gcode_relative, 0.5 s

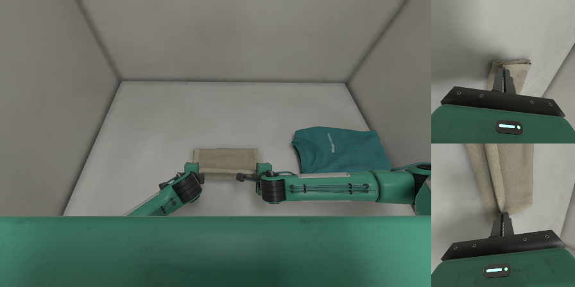R 432 -175 859, 58 -1 -81, 81 -1 58, 4. L 434 85 861, 58 0 -81, 81 -1 58, 4. Base. Head 0 57. Camera 124 -1 1568, 54 0 -84, 0 -100 0

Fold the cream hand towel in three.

T1 G91 G1 X-0.9 Y-0.4 Z0.1 A0.0 B0.2 C0.0 S18.7
T2 G91 G1 X-0.4 Y-0.4 Z0.4 A0.0 B0.2 C0.0 S13.7
